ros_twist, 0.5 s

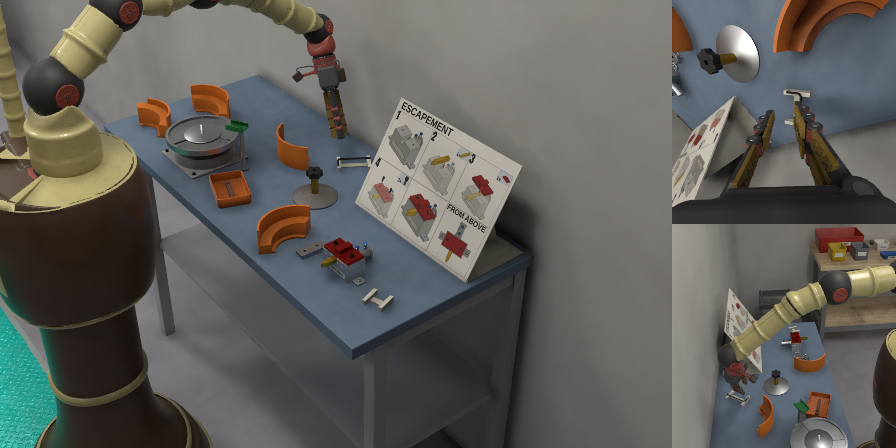R 778 48 110, -2 -41 -91, 43 82 -38, 31. Base. Camera -356 -1879 1380, 41 71 -58, 86 -51 -1

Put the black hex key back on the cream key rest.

twist: {linear: {x: -0.047, y: -0.005, z: 0.080}, angular: {x: 0.00, y: 0.00, z: 0.00}}
gripper: {position: 0.050}
cmd_vel: {linear: {x: 0.000, y: 0.000}, angular: {z: 0.000}}
